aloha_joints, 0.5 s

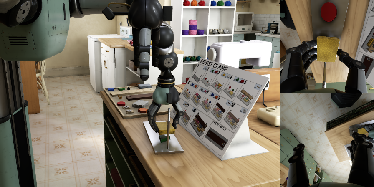R joints 150 56 -139 113 -83 29 46, 455 -372 342, 0 0 -100, 0 100 0, 126, tips 0 -75 145, 23 74 147, 0 74 147, -23 74 147. L joints 94 -7 -118 74 -63 11 3, 519 -76 71, 0 0 -100, 98 19 0, 52, tips 0 35 145, 23 -34 146, 0 -35 146, -23 -35 146. Torso joints 815. Base. Camera 471 -995 461, -4 96 -28, 100 5 0
[1.639, -0.120, -2.057, 1.288, -1.106, 0.197, 0.060, 0.41, 0.000, 0.035, 0.145, 0.023, -0.034, 0.146, 0.000, -0.035, 0.146, -0.023, -0.035, 0.146, 2.613, 0.971, -2.423, 1.978, -1.445, 0.502, 0.799, 1.00, 0.000, -0.075, 0.145, 0.023, 0.074, 0.147, 0.000, 0.074, 0.147, -0.023, 0.074, 0.147, 0.815, 0.000, 0.000, 0.000]

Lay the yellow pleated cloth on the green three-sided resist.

[1.592, -0.134, -2.080, 1.255, -1.084, 0.173, 0.057, 0.29, 0.000, 0.024, 0.143, 0.023, -0.028, 0.145, 0.000, -0.029, 0.145, -0.023, -0.028, 0.145, 2.613, 0.971, -2.423, 1.979, -1.445, 0.502, 0.799, 1.00, 0.000, -0.075, 0.145, 0.023, 0.074, 0.147, 0.000, 0.074, 0.147, -0.023, 0.074, 0.147, 0.815, 0.000, 0.000, 0.000]
